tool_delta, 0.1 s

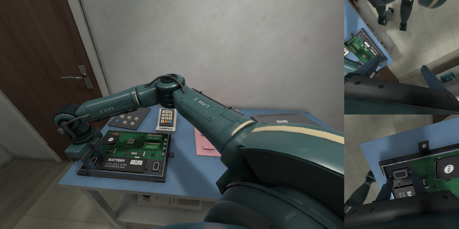R -294 419 282, 0 100 -1, 8 1 100, 48. L -305 50 31, 0 100 0, -77 0 -64, 110. Base. Head -40 36. Camera 449, 0 58 81, 100 0 0

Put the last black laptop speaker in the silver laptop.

R494501487501500501500 L500500500
